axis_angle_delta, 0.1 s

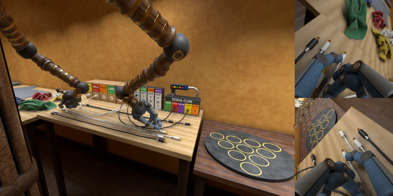R 489 -356 41, 1 -81 -59, 0 59 -81, 0, tips 0 22 145, 17 0 179, 0 -24 104, -18 0 179. L 498 410 41, 5 80 -59, 4 59 81, 0, tips 0 -21 147, 17 0 179, 0 24 104, -17 0 179. Base. Camera -224 -607 429, 87 39 -29, 41 -91 1

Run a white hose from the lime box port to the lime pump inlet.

right position: 0.0 -2.4 -1.4; rotation: 0.61 0.32 -0.73 0.4; thumb: 0.0 0.5 -0.6; index: 0.0 0.0 0.0; middle: 0.0 -0.1 0.9; ring: 0.0 0.0 0.0
left position: 0.1 2.3 -1.2; rotation: -0.87 -0.39 -0.30 0.2; thumb: 0.0 -0.6 -0.8; index: -0.1 0.0 0.0; middle: 0.0 0.1 0.8; ring: 0.0 0.0 -0.1
base: 0.0 0.0 0.0
